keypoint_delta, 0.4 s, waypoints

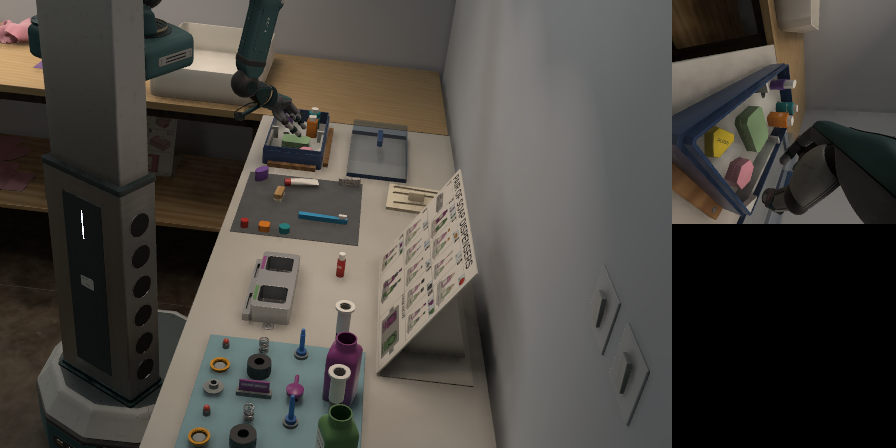R -16 923 2081, 69 71 -13, 21 -2 98, 25, tips 15 19 124, 15 74 125, 6 44 74. Base. Camera 1026, 5 51 86, 100 -10 0

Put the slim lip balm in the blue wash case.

R551486397438528475466524453t500502500i500498500m500500501 B500500500
